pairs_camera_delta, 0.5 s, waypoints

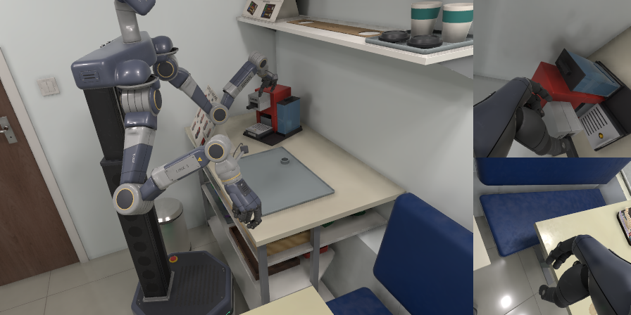R 22 183 1008, -14 81 57, 81 42 -40, 35, tips 15 21 125, 24 72 126, 6 72 125, -10 40 66, -22 39 59. L 151 -334 1719, -18 67 72, -74 39 -55, 48, tips 15 -4 125, 15 -89 125, 6 -44 74, -10 -40 66, -22 -39 59. Base. Camera 827, -9 -87 -48

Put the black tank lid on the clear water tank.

R: position x=-1 y=+0 z=+0 rotation rx=+0.0 ry=+0.0 rz=+0.0 thumb thumb_x=+0 thumb_y=+0 thumb_z=+0 index index_x=+0 index_y=+0 index_z=-1 middle middle_x=+0 middle_y=+0 middle_z=+0 ring ring_x=+0 ring_y=+0 ring_z=+0 little little_x=+0 little_y=+0 little_z=+0 | L: position x=-4 y=+0 z=-1 rotation rx=-0.2 ry=-0.5 rz=+0.9 grip=-1 thumb thumb_x=+0 thumb_y=+1 thumb_z=+0 index index_x=+0 index_y=+0 index_z=+0 middle middle_x=+0 middle_y=+0 middle_z=+0 ring ring_x=+0 ring_y=+0 ring_z=-1 little little_x=+0 little_y=+0 little_z=+0
